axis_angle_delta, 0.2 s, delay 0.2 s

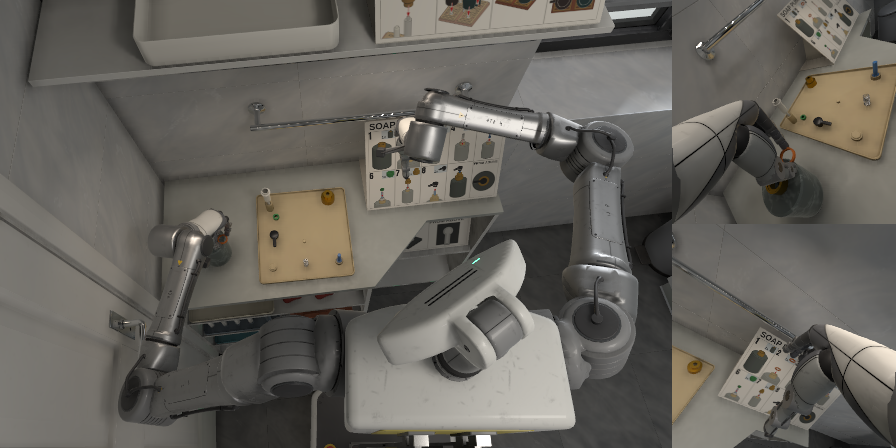R 604 8 361, 0 0 -100, 100 0 0, 104, tips 9 -10 133, 25 112 135, 7 113 135, -11 113 131. L 462 487 151, 3 -2 -100, -87 50 -4, 13, tips 15 -29 135, 17 -68 136, 7 -48 73, -11 -45 65. Camera -58 169 1388, 41 0 -91, 0 -100 0

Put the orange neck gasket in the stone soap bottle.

right position: 0.0 0.0 0.0; rotation: 0.87 -0.45 0.21 0.1
left position: 1.0 4.6 -0.3; rotation: 0.61 -0.31 0.73 0.1; gripper: 0.0; thumb: 0.1 -0.7 -0.1; index: 0.1 0.7 -0.1; middle: 0.0 0.0 0.0; ring: 0.0 0.0 0.0
